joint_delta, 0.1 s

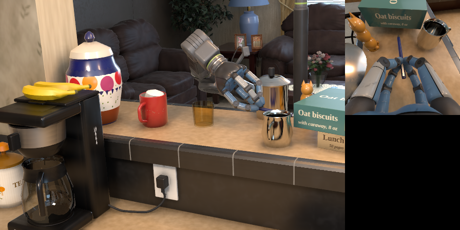R joints -22 64 102 42 141 -83 -93, 311 593 71, -46 65 -60, 82 6 -56, 5, tips 0 -8 146, 9 1 146, 2 13 146, -14 -2 147. Camera 901 1871 456, -25 -93 -28, -96 28 -6

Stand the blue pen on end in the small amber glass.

R501490501499493502487495t500502499i496499498m498495498r505502498
